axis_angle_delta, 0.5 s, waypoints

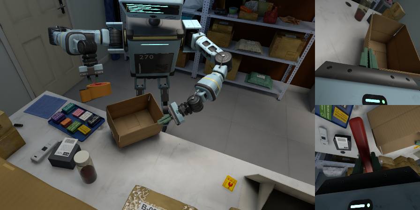R 490 -332 1089, 46 8 -89, -17 98 0, 22. L 610 -3 946, 14 -88 -46, -85 -35 40, 3. Base. Camera 1337 -99 1729, -74 8 -67, 9 100 2

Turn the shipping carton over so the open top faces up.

right position: 0.0 0.0 0.2; rotation: 0.39 -0.92 0.02 0.7; gripper: 0.0
left position: 1.2 -3.0 0.3; rotation: 0.35 -0.93 -0.03 22.9; gripper: 0.1
base: 0.0 0.0 0.0
